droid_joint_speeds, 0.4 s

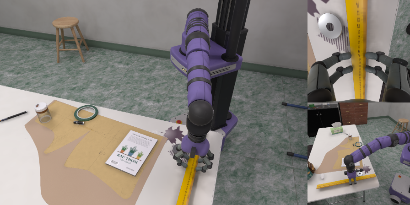R joints -54 77 10 30 -10 74 -75, 446 579 31, 0 -1 -100, -70 71 -1, 29, tips 18 -23 130, 18 22 130, -18 22 131, -18 -22 131. Torso joints 495. Camera 813 1014 773, -34 -69 -63, -89 45 -1

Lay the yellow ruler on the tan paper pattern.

[0.29, -0.43, -0.03, 0.81, 0.03, -0.38, 0.05, 0.89, 0.000, 0.000, 0.000, 0.000, 0.000, 0.000, 0.000, 0.000, 0.000, 0.000, 0.000, 0.000, 0.000]
